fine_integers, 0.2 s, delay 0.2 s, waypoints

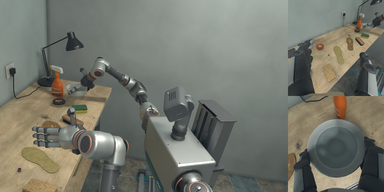R 447 -688 130, 47 -40 -79, -71 -71 -6, 126, tips 0 -77 144, 23 74 146, 0 74 145, -23 58 148. L 554 28 308, 45 -82 -35, -89 -45 -8, 126, tips 0 76 145, 23 -74 147, 0 -74 147, -23 -74 147. Base. Camera 534 723 797, -33 -84 -42, -94 29 16
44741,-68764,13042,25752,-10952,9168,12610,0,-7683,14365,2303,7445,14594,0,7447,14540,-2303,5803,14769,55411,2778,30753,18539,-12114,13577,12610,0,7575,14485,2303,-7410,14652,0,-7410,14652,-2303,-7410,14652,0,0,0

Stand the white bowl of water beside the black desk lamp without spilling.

39854,-77715,13042,24999,-11901,8940,11838,0,-5489,15088,2303,5832,15115,0,6725,14827,-2303,3748,14910,55399,2815,30759,18544,-12113,13580,12610,0,7576,14485,2303,-7410,14652,0,-7410,14652,-2303,-7410,14652,5,26,1
